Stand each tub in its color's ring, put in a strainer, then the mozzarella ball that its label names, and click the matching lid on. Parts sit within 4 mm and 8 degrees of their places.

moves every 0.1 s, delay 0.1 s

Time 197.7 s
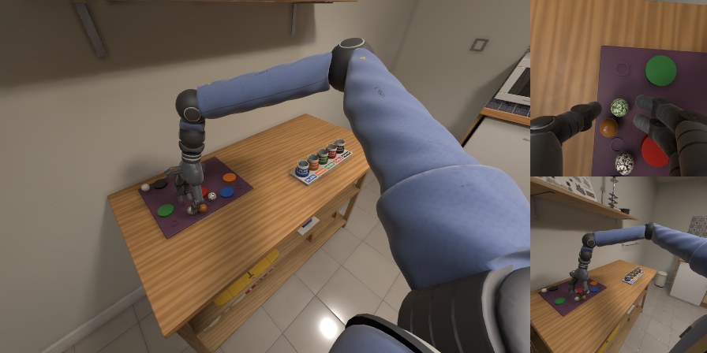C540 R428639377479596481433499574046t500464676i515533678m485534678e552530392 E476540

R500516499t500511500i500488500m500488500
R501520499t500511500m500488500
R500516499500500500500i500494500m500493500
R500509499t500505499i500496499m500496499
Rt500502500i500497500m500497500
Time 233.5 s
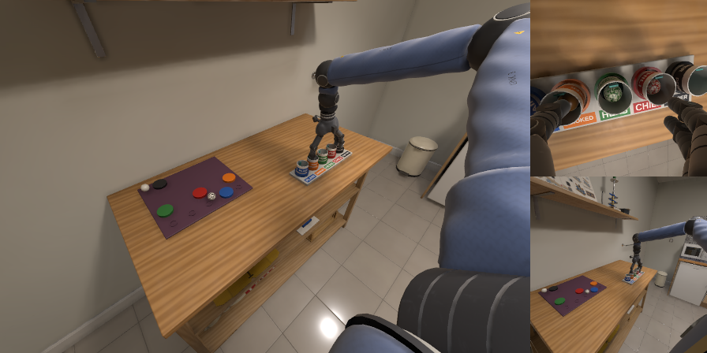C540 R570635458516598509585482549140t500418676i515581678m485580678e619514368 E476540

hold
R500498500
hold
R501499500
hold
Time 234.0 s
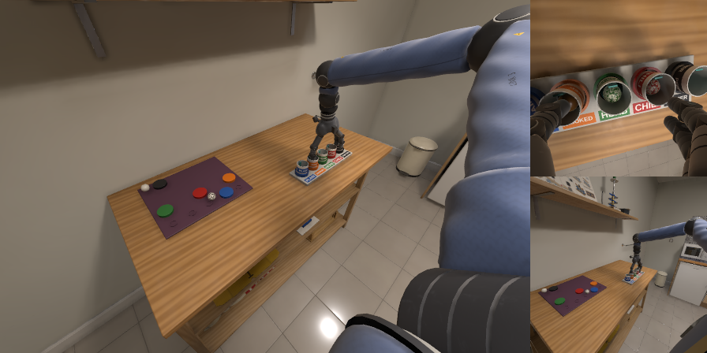C540 R571635458515598509585482549140t500418676i515581678m485580678e619514368 E476540

R500498499t500500501
R500496499
R499494499
R499491499
R499487498
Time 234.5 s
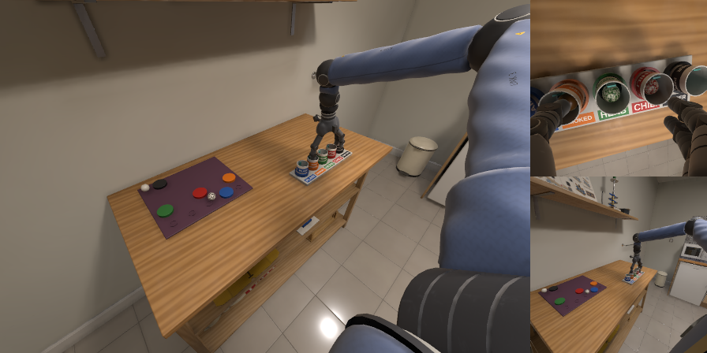C540 R571633458515598509585482549140t500418677i515581678m485580678e619514368 E476540

R497479497499500500500t500500499
R492475494498500502500
R479480488497500505500
R469490482496500508500
R467500480495500508500
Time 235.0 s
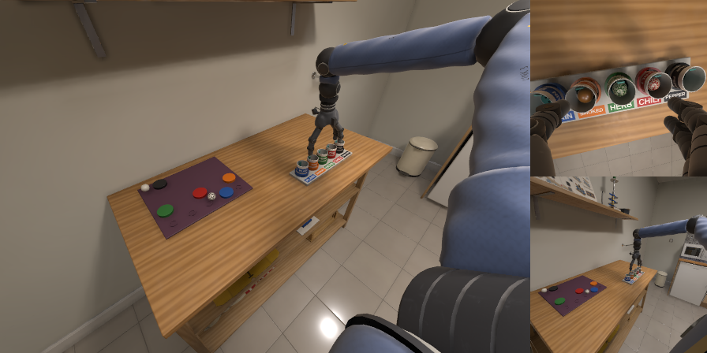C540 R565625455510599506586488550140t500418676i515581678m485580678e620511367 E476540

R470506482495500508500
R480509488496500506500
R489510493498500504500
R495506497
hold
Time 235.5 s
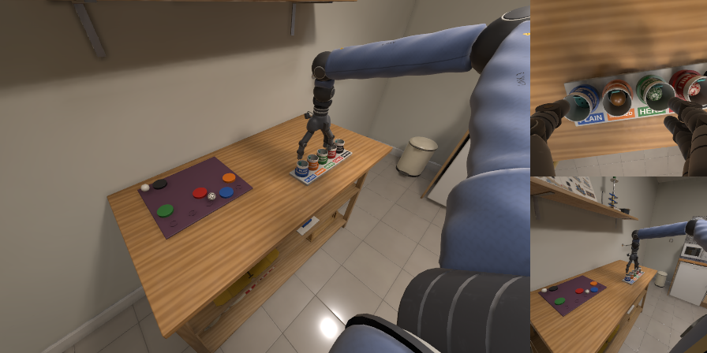C540 R554629449500600500586500550140t500418676i515581678m485580678e621515367 E476540

R500498498
hold
hold
hold
R493492496500503500500t500509500i500491500m500492500e495496502
R485487492501507500500t500512500i500487500m500488500
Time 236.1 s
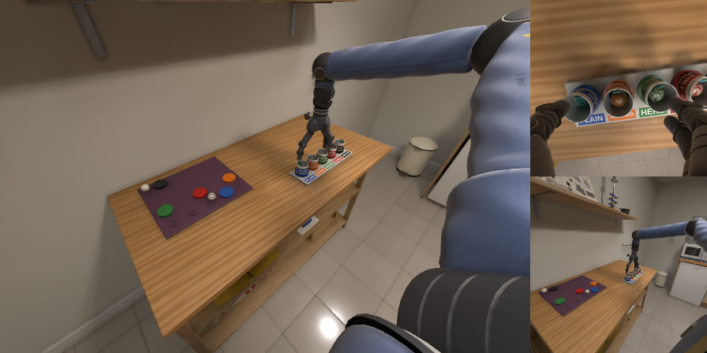C540 R554629449500600500586500550140t500418676i515581678m485580678e621515367 E476540

R472486486502513501500t500511500i500488500m500489500
R461492481503518501500t500507500i500488500m500488500
R455497478503521501500t500504500i500487500m500488500
R452500477503522501500t500505500i500487500m500488500e484500509
R452502476503523501500t500507500i500487500m500488500e480499511
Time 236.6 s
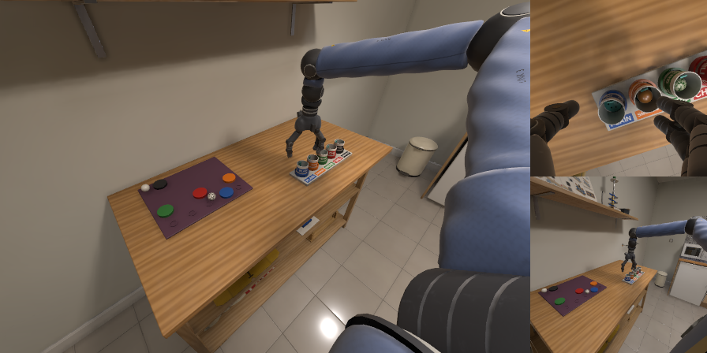C540 R538626442499600504596499527107t500432677i515562678m485562678e618514369 E476540

R451502476504523501500t500508500i500487500m500488500e477498512
R451502476504523501500t500509500i500488500m500488500
R452502476504523500500t500509500i500488500m500488500
R452503476503523500500t500509500i500488500m500488500
R451503476503523500500t500510500i500495500m500490500e457499517
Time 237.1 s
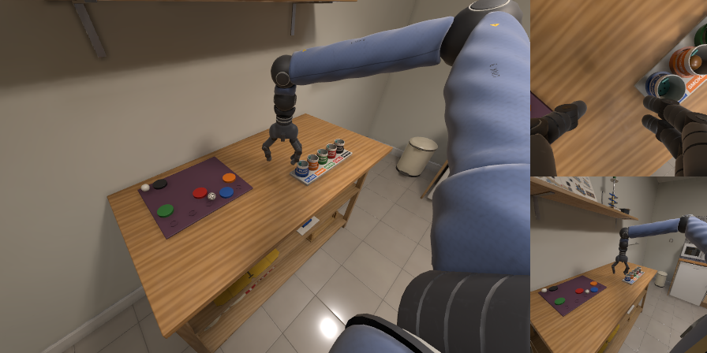C540 R511627429503599511598499481074t500445676i515541678m485543678e600511377 E476540

R451503477504522499500t500512500i500495500m500495500e453496516
R450502476504522499500t500512500m500496500e445488513
R451502476503523499500t500511500m500498500e440483510
R451502476503523498500t500504499i500495499m500495499e438488509
R451502477503523498500t500502500i500499500m500499500e440498509
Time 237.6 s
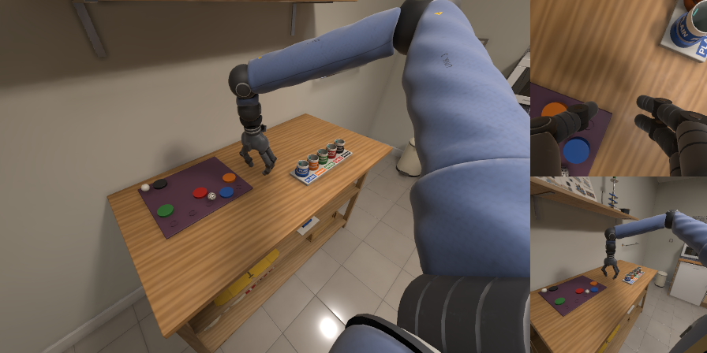C540 R488630418509599514584500446051t500460677i515535678m485535678e578506382 E476540

R452503477503523498500t500504500i500497500m500497500e440504508
R452502477502523498500t500509499i500495499m500494499e439506506
R451503477502523497500t500501500i500501500m500501500e437508504
R451504477502523497500e434501498
R453505478502522497500t500497501i500504501e433495492
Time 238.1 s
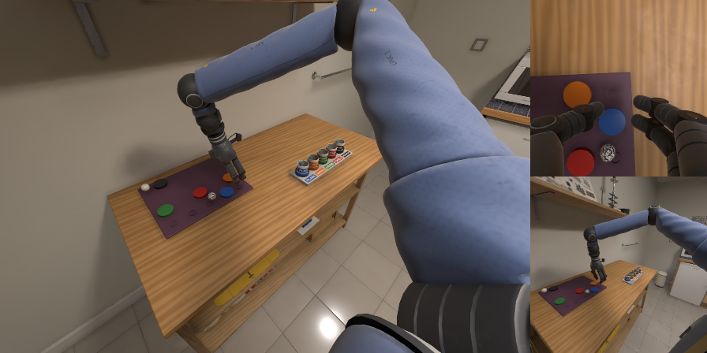C540 R464631406519597512555499416039t500468676i515530677m485530677e545506386 E476540

R457506479502520497500e436491487
R462509482502518498500e441491485
R473512488501513499500m500501500e455492486
R486512493500507499500e474501493
R496507496500503500500e491506500
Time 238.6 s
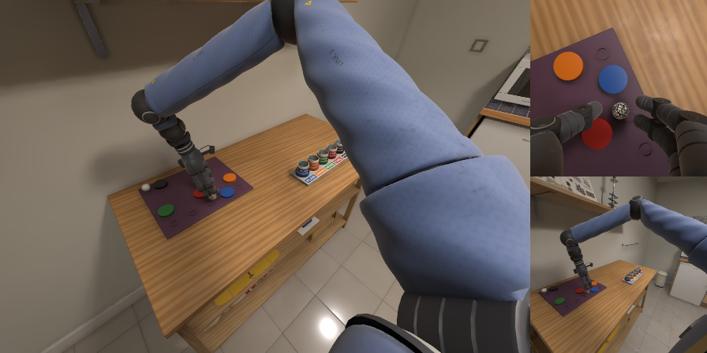C540 R444637397528596507523500403046t500465677i515534678m485533678e514501379 E476540

R499502498
hold
hold
R500507499t500504500i500497500m500497500
R500516499t500512500i500488500m500489500
